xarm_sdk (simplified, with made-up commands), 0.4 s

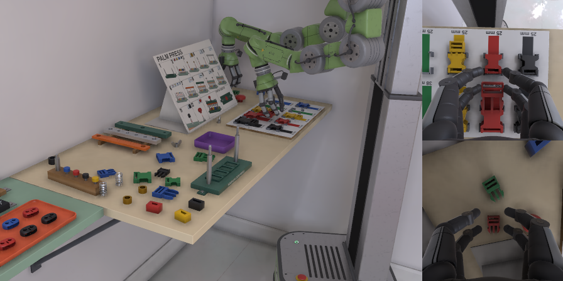R 486 -429 57, -4 -6 -100, -80 60 0, 42, tips 18 -29 147, 18 29 147, -18 29 147, -18 -29 147. L 289 -98 50, -35 15 -93, 40 92 0, 32, tips 18 24 147, 18 -24 147, -18 -27 147, -18 27 147. Base. Camera 412 1773 657, 6 -93 -37, -100 -8 4
right.set_servo_cartesian([485.6, -429.2, 57.3, -179.8, -3.9, -126.6])
right.set_gripper_position(282)
right.move_thumb(18.1, -28.9, 146.8)
right.move_index(18.4, 28.9, 146.7)
right.move_middle(-18.4, 28.8, 146.7)
right.move_ring(-18.4, -29.1, 146.7)
left.set_servo_cartesian([289.3, -97.7, 50.1, -179.7, -22.1, 156.5])
left.set_gripper_position(217)
left.move_thumb(18.4, 24.2, 146.8)
left.move_index(18.4, -24.1, 146.6)
left.move_middle(-18.4, -27.1, 147.0)
left.move_ring(-18.4, 27.3, 147.1)
base.move(0.0, 0.0, 0.0)

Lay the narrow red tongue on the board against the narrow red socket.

right.set_servo_cartesian([484.5, -427.7, 19.2, -180.0, -3.9, -127.1])
right.set_gripper_position(228)
right.move_thumb(18.1, -22.9, 146.8)
right.move_index(18.4, 22.9, 146.7)
right.move_middle(-18.4, 22.8, 146.7)
right.move_ring(-18.4, -23.1, 146.7)
left.set_servo_cartesian([290.2, -97.1, 30.4, -179.8, -21.8, 156.0])
left.set_gripper_position(219)
left.move_thumb(18.4, 24.3, 146.9)
left.move_index(18.4, -24.6, 146.8)
left.move_middle(-18.4, -4.5, 139.9)
left.move_ring(-18.4, 3.8, 139.6)
base.move(0.1, 0.0, 0.0)
